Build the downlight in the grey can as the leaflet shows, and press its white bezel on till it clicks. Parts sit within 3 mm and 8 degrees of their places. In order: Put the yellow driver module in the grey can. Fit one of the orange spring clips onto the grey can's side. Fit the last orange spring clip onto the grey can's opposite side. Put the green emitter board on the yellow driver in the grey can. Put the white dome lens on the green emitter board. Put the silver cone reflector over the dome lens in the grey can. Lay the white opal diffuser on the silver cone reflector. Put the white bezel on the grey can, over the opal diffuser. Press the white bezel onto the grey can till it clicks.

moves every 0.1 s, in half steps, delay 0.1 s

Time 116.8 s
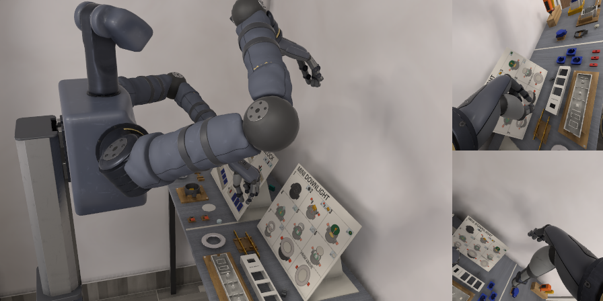C525 R540580513514599507588484544096t515488623i521606624m504606625r487607622l472604602e523570426 L519687554500600500407500537000t515463624i516444625m506457574r490460566l479461559e452618628

R499498502 B500500560
B500500566
R498500504 B501500571
B501500575
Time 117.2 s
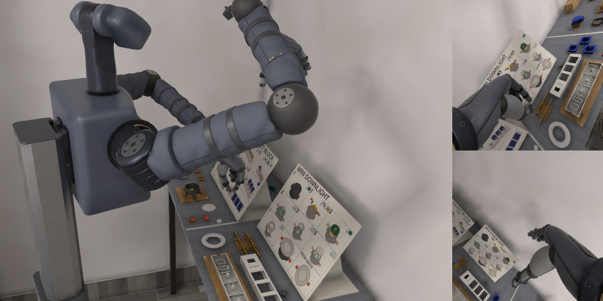C525 R536579533513599509580484558096t515488623i521606624m504606625r487607622l472604602e532570441 L509687570500600500402500521000t515463624i516444625m506457574r490460566l479461559e434618632

B500500579
B500500582
B501500583
B501500584
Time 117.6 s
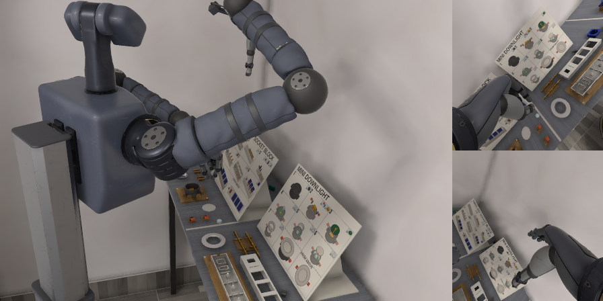C525 R523580563510599512562484577096t515488623i521606624m504606625r487607622l472604602e544570477 L487687592500600500400500494000t515463624i516444625m506457574r490460566l479461559e395618631

L497500501 B500500585
B500500584
L498500499 B501500582
B501500579
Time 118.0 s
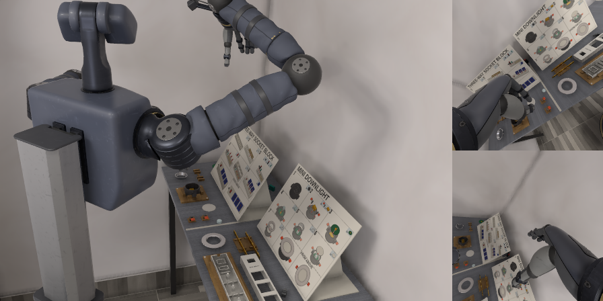C525 R504580588506599514541484590096t515488623i521606624m504606625r487607622l472604602e545570509 L461687606500600500405500470000t515463624i516444625m506457574r490460566l479461559e362618622

B500500575
B500500570
B501500565
L501498498 B501500559
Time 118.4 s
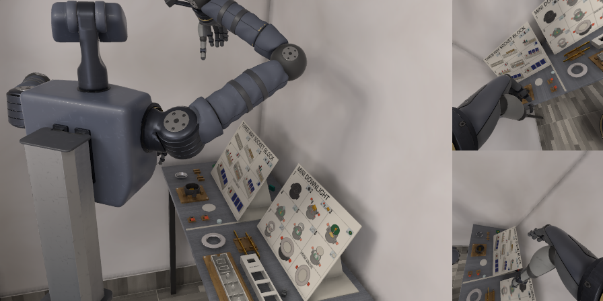C525 R486580602504599515523484596096t515488623i521606624m504606625r487607622l472604602e542570530 L440687613500600500412500453000t515463624i516444625m506457574r490460566l479461559e343618611

L503500499 B500500553
R503500499 B500500545
B500500537
B501500529
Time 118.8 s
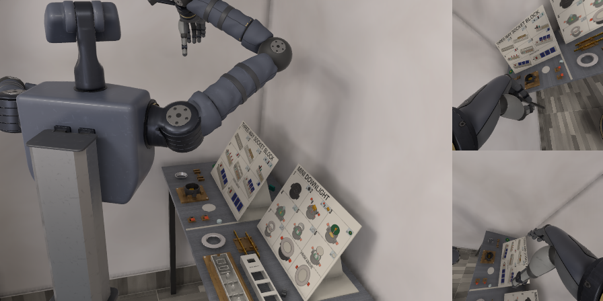C525 R468579612501599516507484599096t515488623i521606624m504606625r487607622l472604602e534570552 L422687615500600500421500439000t515463624i516444625m506457574r490460566l479461559e324619595

L503498499 B501500521
R503500499 B500499512
R504500500 L504500502 B502500504
L503500499 B509499499
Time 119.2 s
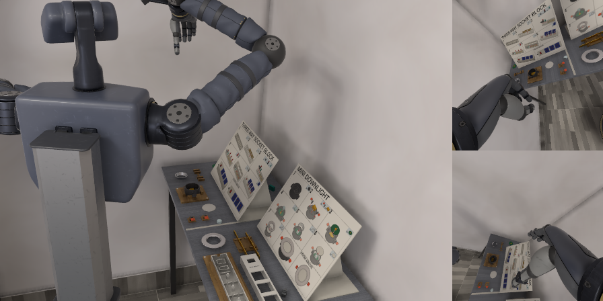C525 R463579614501599516503484599096t515488623i521606624m504606625r487607622l472604602e532570557 L417687615500600500423500436000t515463624i516444625m506457574r490460566l479461559e320619592

B521499499
B534500502
B545500506
B554500505
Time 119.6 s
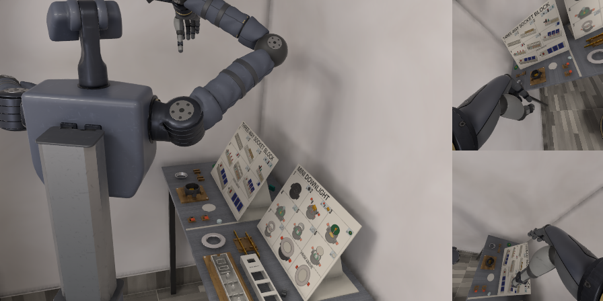C525 R466579622500599516504484599096t515488623i521606624m504606625r487607622l472604602e533570564 L419686624500600501423501436000t515463624i516444625m506457574r490460566l479461559e322619601

B560500503
R499500502 B563500503
B563500503
B561501503
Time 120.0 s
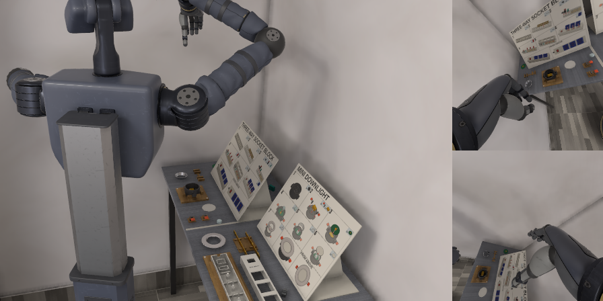C525 R468579653501599516504484599096t515488623i521606624m504606625r487607622l472604602e536570596 L422687654500600500423500436000t515463624i516444625m506457574r490460566l479461559e325619631

B556501503
B548501501
B538500500
B526500500
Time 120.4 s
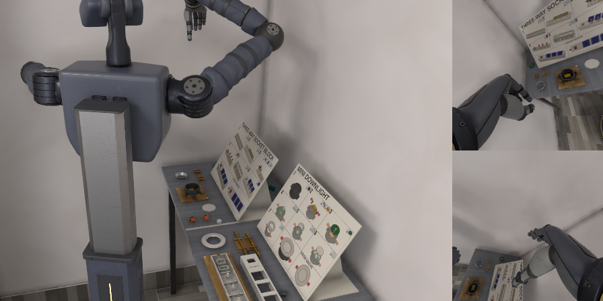C525 R469580676501599515503485599096t515488623i521606624m504606625r487607622l472604602e537570617 L423687676500600500423500436000t515463624i516444625m506457574r490460566l479461559e326619652

B514500500
hold
hold
hold
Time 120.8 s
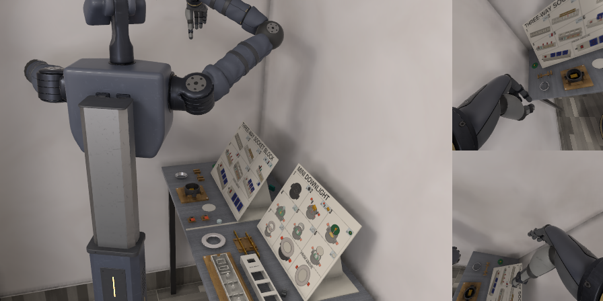C525 R470579678500599516503484599096t515488623i521606624m504606625r487607622l472604602e538570621 L423687679500600500424500436000t515463624i516444625m506457574r490460566l479461559e326619655

hold
hold
hold
hold
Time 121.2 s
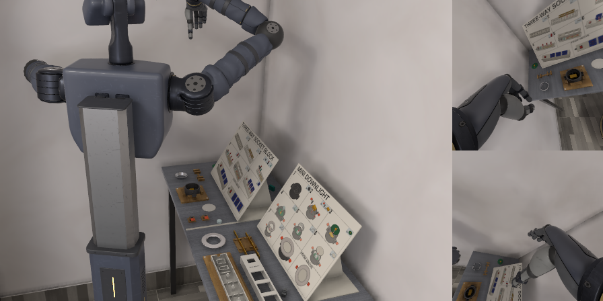C525 R470580678500599516503484599096t515488623i521606624m504606625r487607622l472604602e538570621 L423687679500600500423500436000t515463624i516444625m506457574r490460566l479461559e326619655

hold
hold
hold
B500500499
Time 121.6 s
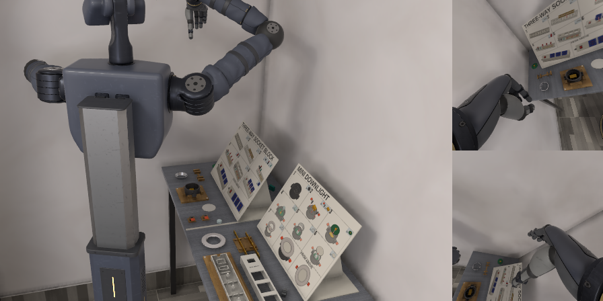C525 R470579677501599516503484599096t515488623i521606624m504606625r487607622l472604602e538570621 L423687678500600500423500436000t515463624i516444625m506457574r490460566l479461559e326619655

B500500494
B500500485
B501500474
R504500497 B501500464
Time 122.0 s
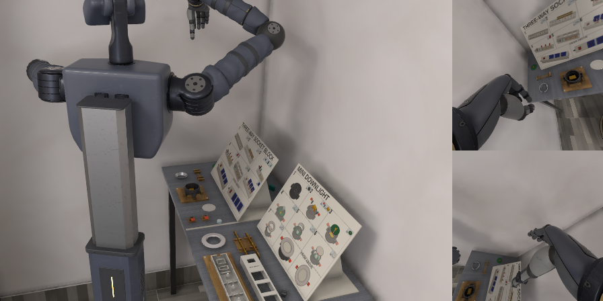C525 R473579676501599516506484599096t515488623i521606624m504606625r487607622l472604602e539570618 L426687679500600500422500438000t515463624i516444625m506457574r490460566l479461559e328619657

R505500498 L504500500 B501500455
L504500500 B501500446
B502500438
B502500432
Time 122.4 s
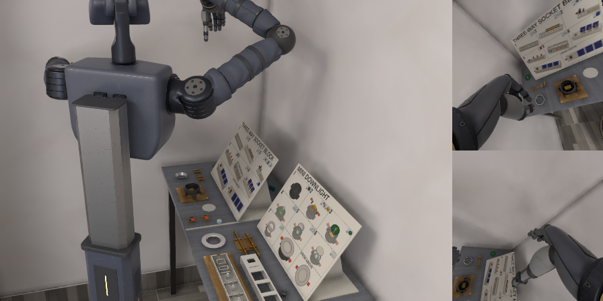C525 R489579669503599515520484597096t515488623i521606624m504606625r487607622l472604602e545570604 L443687678500600500414500450000t515463624i516444625m506457574r490460566l479461559e341619669

L501500498 B502500427
R502500496 B502500423
B502500420
B502500418
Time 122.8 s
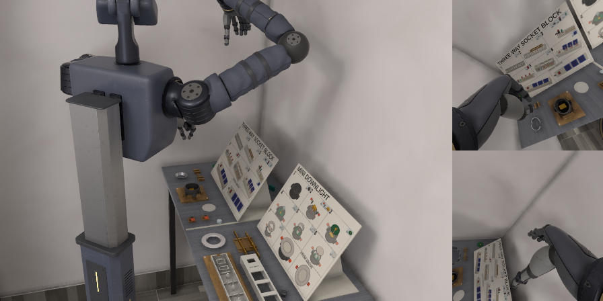C525 R514580650507599514543484589096t515488623i521606624m504606625r487607622l472604602e552571570 L472687670500600500404500473000t515463624i516444625m506457574r490460566l479461559e374619688

L501498498 B502500418
B502500419
B502500422
B502500425
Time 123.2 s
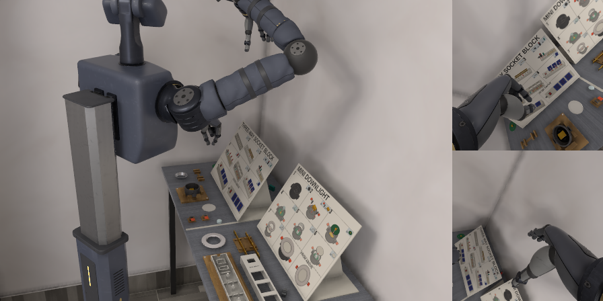C525 R532580626510599512563484576096t515488623i521606624m504606625r487607622l472604602e550571540 L496687656500600500400500496000t515463624i516444625m506457574r490460566l479461559e405619697

B502500430
B502500436
R499498502 L497500501 B502500444
B501500452
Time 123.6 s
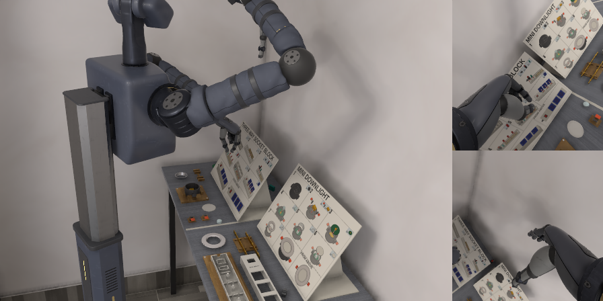C525 R543579605512599510576484562096t515488623i521606624m504606625r487607622l472604602e544571516 L513687641500600500401500516000t515463624i516444625m506457574r490460566l479461559e432619699

B501500462
R496500503 B501500471
B500500481
L498500504 B500500491
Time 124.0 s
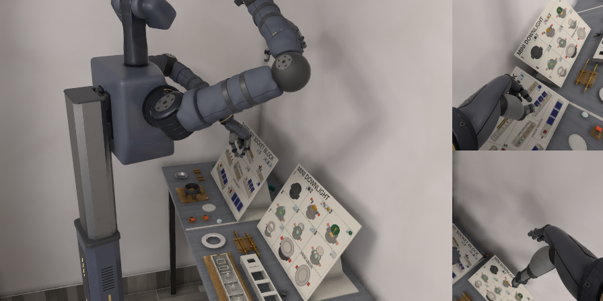C525 R546579594513599509582484555096t515488623i521606624m504606625r487607622l472604602e539570506 L520687632500600500403500525000t515463624i516444625m506457574r490460566l479461559e444619698

R498500504 L498500504
hold
hold
hold
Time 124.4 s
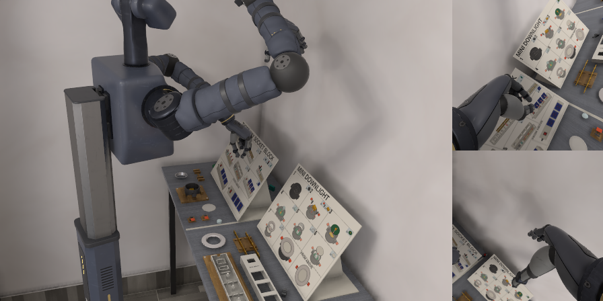C525 R546579594513599509582484555096t515488623i521606624m504606625r487607622l472604602e539570506 L520687633500600500403500525000t515463624i516444625m506457574r490460566l479461559e444619698

hold
hold
hold
L500502496
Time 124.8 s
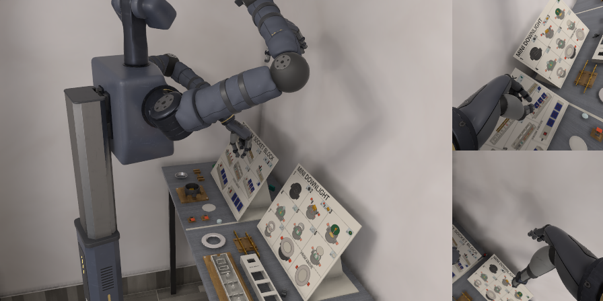C525 R546579594513599509582484555096t515488623i521606624m504606625r487607622l472604602e539570506 L520687633500600500403500525000t515463624i516444625m506457574r490460566l479461559e444619698

L499506488498502499500
L499510481497504496500e500526496
L501514473497506496500e502538492
L499516468497506496500e504544488
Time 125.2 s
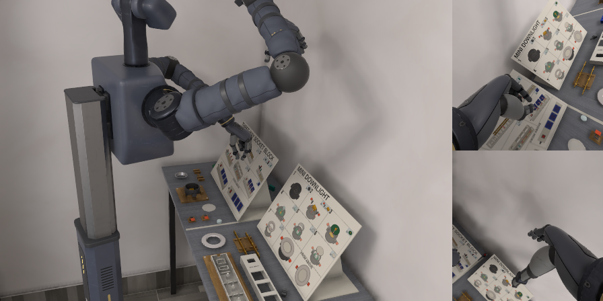C525 R546579594513599509582484555096t515488623i521606624m504606625r487607622l472604602e539570506 L520689629502600499404502527000t515463624i516444625m506457574r490460566l479461559e445623697

L499516463497506494500e500550487
L499520459495508493500e497558485
L500520454493506492500e494566481
L499520452493504492500e492572477
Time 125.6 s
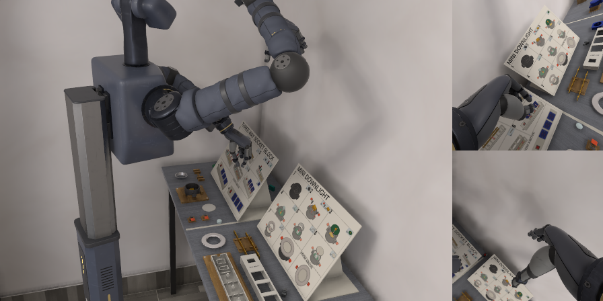C525 R546579594513599509582484555096t515488623i521606624m504606625r487607622l472604602e539570506 L520693620506600495405508532000t515463624i516444625m506457574r490460566l479461559e444635694

L497520451491504491500e486576472
L497520451492502489500e480580466
L497520455492498489500e473582461
L495520459492496489500e466584457
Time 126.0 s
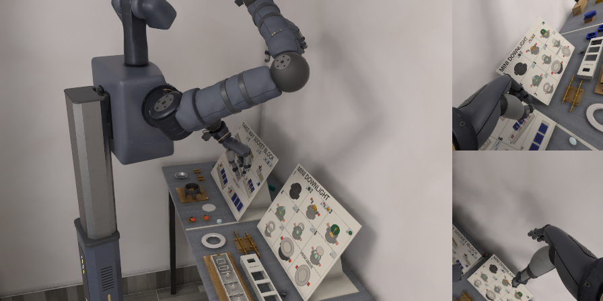C525 R546579594513599509582484555096t515488623i521606624m504606625r487607622l472604602e539570506 L520697610513599489407516532000t515463624i516444625m506457574r490460566l479461559e441652687

L495520463491494491500e460584451
L494520469491490491500e453580448
L491522479493486492500e444576443
L488526489494484494500e440572438
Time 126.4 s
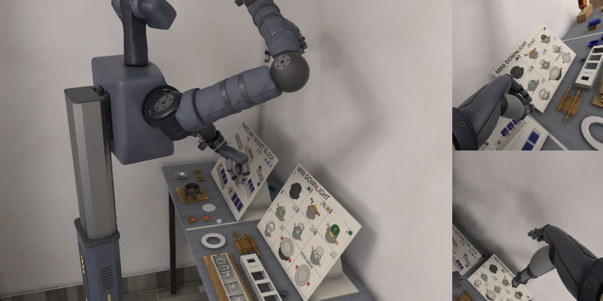C525 R546579594513599509582484555096t515488623i521606624m504606625r487607622l472604602e539570506 L519701604519597485406523526000t515463624i516444625m506457574r490460566l479461559e434665679

L484528496495482497500e435566435
L480532503498478499500e432556432
L476536510500478500500e429548430
L471540516501478503500e428540432
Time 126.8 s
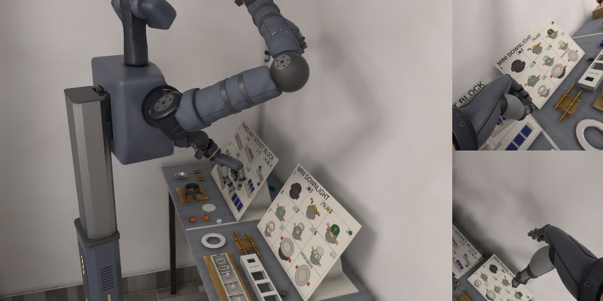C525 R546579594513599509582484555096t515488623i521606624m504606625r487607622l472604602e539570506 L515708604523596485404525510000t515463624i516444625m506457574r490460566l479461559e417681662

L465542522503476506500e429532433
L462544525505476507500e430524435
L456546526506478510500e434516437
L454544527506480510500e436510441
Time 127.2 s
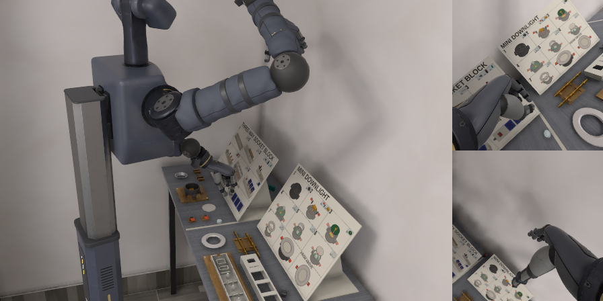C525 R546579594513599509582484555096t515488623i521606624m504606625r487607622l472604602e539570506 L506718609519598492402519494000t515463624i516444625m506457574r490460566l479461559e402686649

L452540526508482511500e443506446
L453538525507484513500e449502452
L456534522505486512500e456498458
L461528518506488510500e463496464
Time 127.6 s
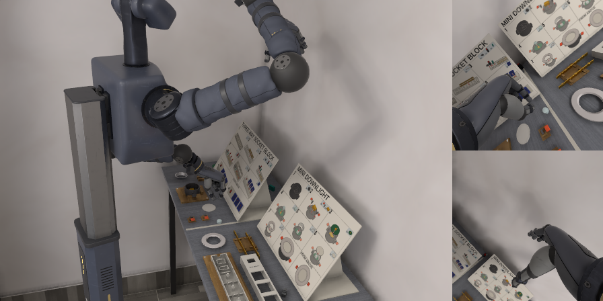C525 R546579594513599509582484555096t515488623i521606624m504606625r487607622l472604602e539570506 L497725614513599497402512484000t515463624i516444625m506457574r490460566l479461559e393687641

L467524514507490508500e469496472
L474518511503492506500e479496480
L483510507503496504500e486498488
L491504504
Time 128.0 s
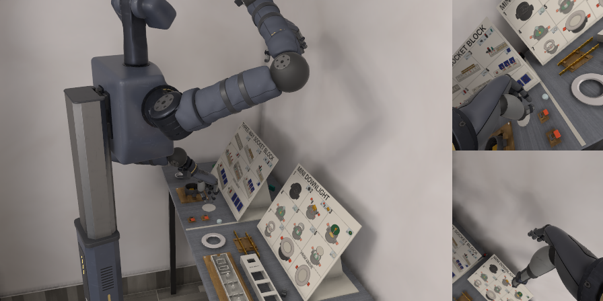C525 R546579594513599509582484555096t515488623i521606624m504606625r487607622l472604602e539570506 L490730617507600501403507478000t515463624i516444625m506457574r490460566l479461559e385686634

hold
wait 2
Lt500501501i499497501
Lt500511502i499488502
Lt500526503i498473503
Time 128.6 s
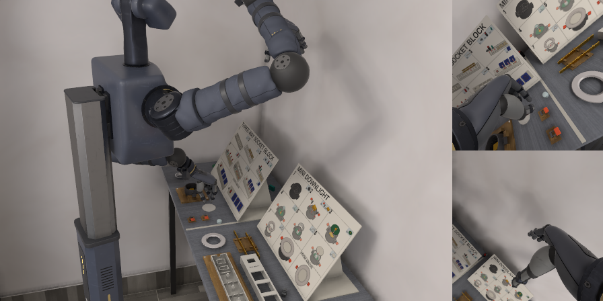C525 R546579594513599509582484555096t515488623i521606624m504606625r487607622l472604602e539570506 L490730618507600502403507478003t515466625i516440626m506457574r490460566l479461559e385686634

Lt501534501i498467501
Lt501534498i500466497
Lt500523496i501478495
Lt499515496
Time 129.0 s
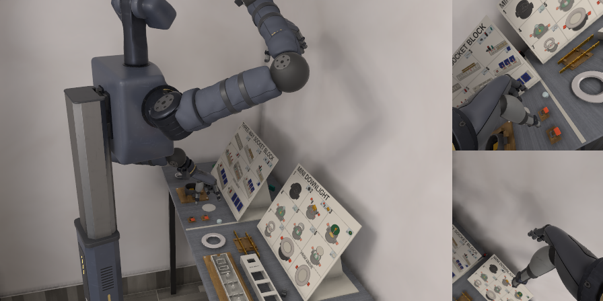C525 R546579594513599509582484555096t515488623i521606624m504606625r487607622l472604602e539570506 L490730618507600502403507478061t516505625i515402626m506457574r490460566l479461559e385686634

Li500492498
Lt500504499i500494498
Lt500499500i500499500
L500502500t500486501i500511501
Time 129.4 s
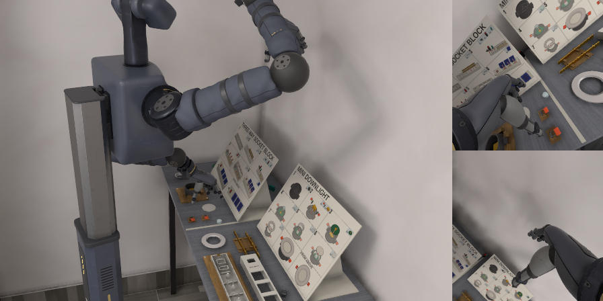C525 R546579594513599509582484555096t515488623i521606624m504606625r487607622l472604602e539570506 L490730618507600502403507478071t515512623i515395624m506457574r490460566l479461559e385686634

L500506500t500484500i500516498
L501510498t500486496i500513496
L501512498499498502500t500489490i500512486
L500514500t501489484i501512485
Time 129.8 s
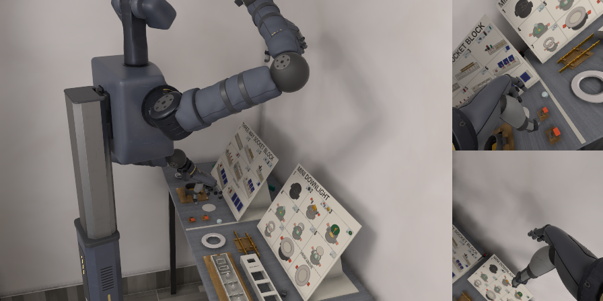C525 R546579594513599509582484555096t515488623i521606624m504606625r487607622l472604602e539570506 L490731617507600502403507478045t515494622i515413622m506457574r490460566l479461559e385686634

L500516500t501490486i501510488
L500516500t501488492i501510495
L498514499t501490497i501509499
L498514499t501490499i501505500
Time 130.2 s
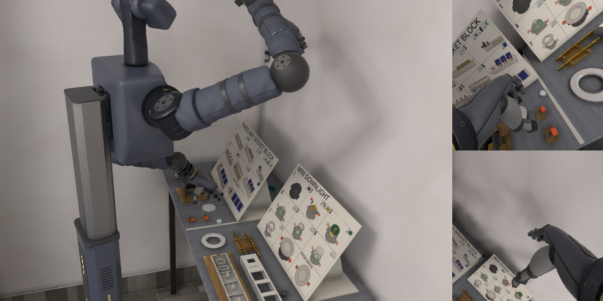C525 R546579594513599509582484555096t515488623i521606624m504606625r487607622l472604602e539570506 L490735617506600501403507477020t517478607i517429608m506457574r490460566l479461559e385686633

L500514500i501505500
L500514500t499504500i500502499
L500512500t500502499i501505498m500500497r500499498l500500498
L500508500t501500500i500501500m500500501r500500501l500500501
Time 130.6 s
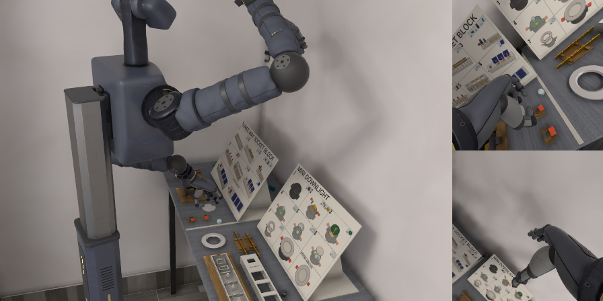C525 R546579594513599509582484555096t515488623i521606624m504606625r487607622l472604602e539570506 L490738617506600501403507477016t516476606i517434607m506457573r490460565l478461559e385686633

Lt501497500m500500501r500500501
hold
L500500500i500503500m500500499r500500499l501500499
Lt500499500i499500500m500499500r499500500l501500500
Lt500498499i500502499m500500499r500500499l500500499
Lt500499500i500499500m500500501r500500501l500500501
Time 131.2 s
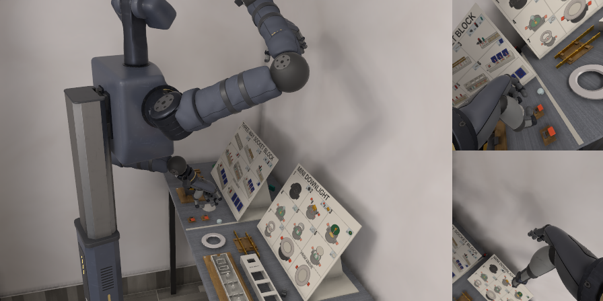C525 R546579594513599509582484555096t515488623i521606624m504606625r487607622l472604602e539570506 L490738617506600501403507477011t517472606i518435607m506456573r490460566l479461559e385686633

hold
Lt500500501
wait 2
L498506499500498500500
L496516495500492500500
L495530493500490500500
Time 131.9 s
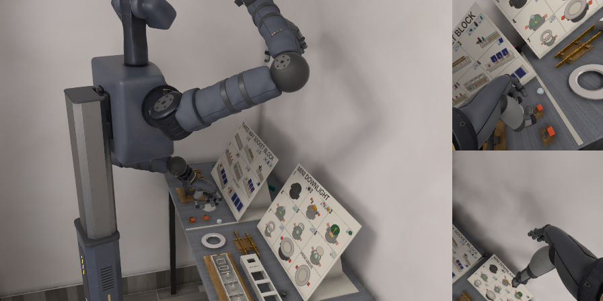C525 R546579594513599509582484555096t515488623i521606624m504606625r487607622l472604602e539570506 L489740617506600501403507475011t517472607i518434607m506457574r490460567l479461560e385686631

L497540494500490500500
L497540496
L498534499
L499524502
